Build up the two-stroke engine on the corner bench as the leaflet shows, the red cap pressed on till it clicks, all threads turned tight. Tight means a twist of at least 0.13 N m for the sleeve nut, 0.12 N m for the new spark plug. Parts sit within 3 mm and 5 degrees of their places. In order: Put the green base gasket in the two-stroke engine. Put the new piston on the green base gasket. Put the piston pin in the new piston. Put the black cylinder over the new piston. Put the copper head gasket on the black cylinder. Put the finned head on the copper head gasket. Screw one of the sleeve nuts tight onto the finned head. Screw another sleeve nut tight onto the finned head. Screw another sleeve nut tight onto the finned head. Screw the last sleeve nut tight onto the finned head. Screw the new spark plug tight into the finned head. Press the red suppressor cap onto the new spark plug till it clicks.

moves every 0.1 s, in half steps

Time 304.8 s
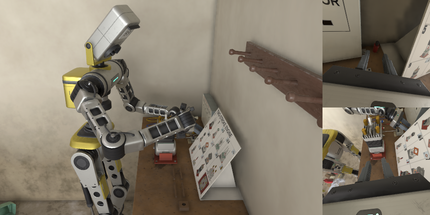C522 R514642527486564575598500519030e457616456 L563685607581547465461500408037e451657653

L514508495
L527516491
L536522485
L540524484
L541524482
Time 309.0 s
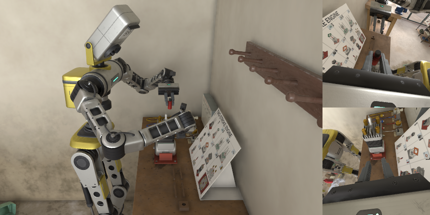C522 R514642527486564575598500519030e457616456 L508627575504549413400499495020e469635673

L475518485496508499500
L490512496497504500500
hold
hold
hold
hold
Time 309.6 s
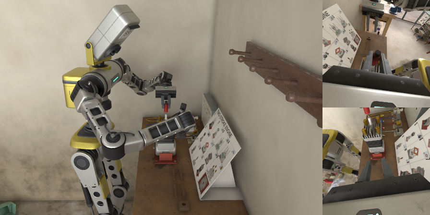C522 R514642527486564575598500519030e457616456 L505629573501547412400500499020e466636673

L500502500
L501504501
L501506501
L501508501
L500510500
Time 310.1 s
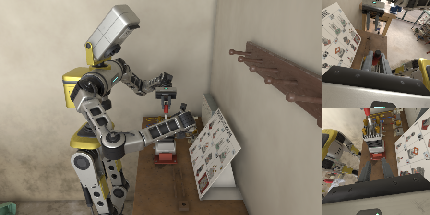C522 R514642527486564575598500519030e457616456 L505631573501547412400500499020e466637673

L500510500
L500510500
L500510500
L500508500
hold
